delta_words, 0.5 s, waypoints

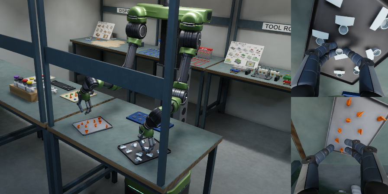R -375 804 1719, 0 100 0, 85 0 -52, 26, tips 0 -22 145, 12 21 147, -12 21 147. L 40 884 1406, 3 100 -4, -83 5 56, 15, tips 0 17 146, 12 -15 147, -12 -16 147. Base. Camera 1727, 2 37 93, 100 -4 0

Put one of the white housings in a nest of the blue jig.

R right 0 open 1t500500500i500500500m500500500 L left 8 up 38 away 35 cw 3 tipright 2 close 15t500496498i500503499m500505498 B500500500
